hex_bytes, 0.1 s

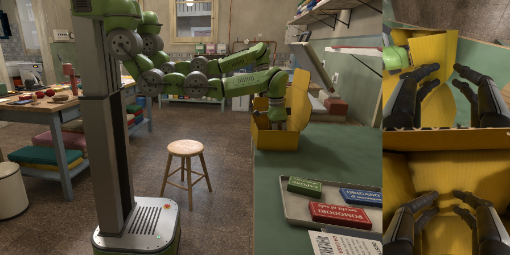R 359 378 934, 14 99 -1, 11 0 99, 27, tips 19 -22 146, 18 21 146, -18 21 147, -18 -22 147. L 363 264 1115, 11 89 -45, 10 44 89, 25, tips 18 21 147, 18 -20 147, -18 -20 147, -18 20 146. Base. Camera 1218, 0 33 94, 100 0 0

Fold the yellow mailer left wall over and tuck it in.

8017FD807800800800CD180080080080080080080080080080080080080B7D184B7AA82180DCB7800800800800800800800800800800800800800800800
